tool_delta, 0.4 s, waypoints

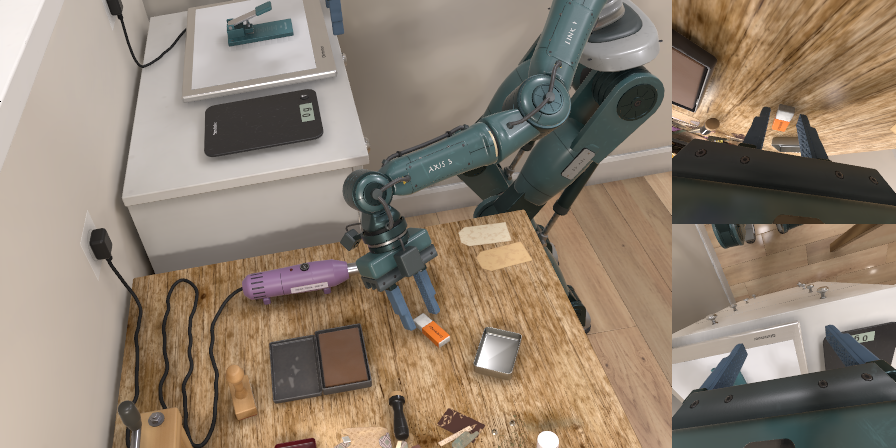R -84 642 1334, 0 100 0, 12 0 -99, 110. L 22 855 738, 29 87 -41, 80 1 60, 38. Camera 1628, -8 66 74, 99 12 0

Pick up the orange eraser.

R500500500 L502499504500500500462
